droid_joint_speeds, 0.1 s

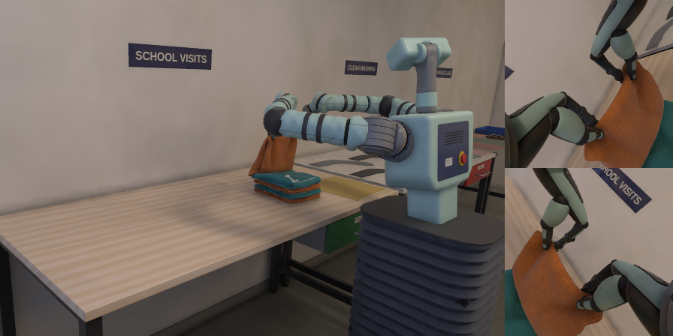R joints 98 43 -74 85 75 -67 74, 651 -26 1050, 23 7 -97, 92 31 24, 2, tips 10 27 106, 17 41 105, 1 42 107. L joints 90 49 -64 88 77 -68 64, 653 79 1050, 22 -8 -97, -91 34 -23, 2, tips 16 -26 106, 19 -40 105, 7 -40 106. Torso joints 224. Base. Camera -570 1343 1336, 70 -67 -24, -68 -73 5

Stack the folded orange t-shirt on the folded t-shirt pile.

[-0.13, 0.13, -0.03, 0.44, -0.35, -0.05, 0.42, 1.00, 0.000, 0.000, 0.000, 0.000, 0.000, 0.000, 0.000, 0.000, 0.000, -0.17, 0.13, -0.01, 0.44, -0.35, -0.01, 0.37, 1.00, 0.000, 0.000, 0.000, 0.000, 0.000, 0.000, 0.000, 0.000, 0.000, 0.000, 0.000, 0.000, 0.00]
